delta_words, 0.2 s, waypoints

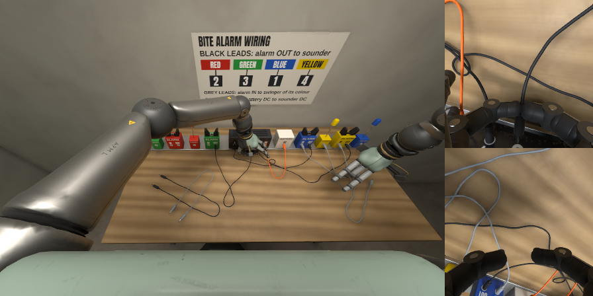R 510 535 300, -14 99 10, -76 -4 -64, 24, tips 0 -22 129, 23 102 130, 0 20 130, -23 103 129. L 146 615 439, 30 95 -2, -95 30 1, 0, tips 0 11 129, 23 -77 145, 0 -5 131, -23 -77 145. Base. Head 0 52. Camera 662, 0 79 62, 100 0 0

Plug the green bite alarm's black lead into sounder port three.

R left 1t500500500i500500500m500500500r500500500 L right 1 down 12 away 11 tipaway 0t500492496i500499500m500513491r500499500 B500500500 E499500
